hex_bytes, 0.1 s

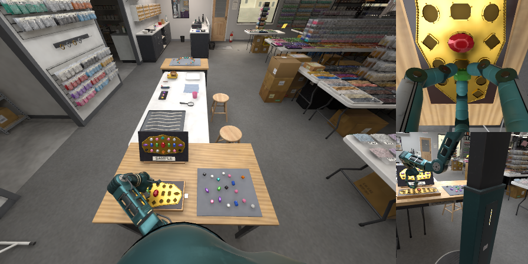R -287 767 292, 0 100 0, -52 0 -86, 18, tips 0 -17 152, 15 9 152, -16 9 151. Base. Head -19 45. Camera 833, 0 71 71, 100 0 0

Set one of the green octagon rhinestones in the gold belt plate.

800800800800800800F9A800800800800800800800800800800800800800800
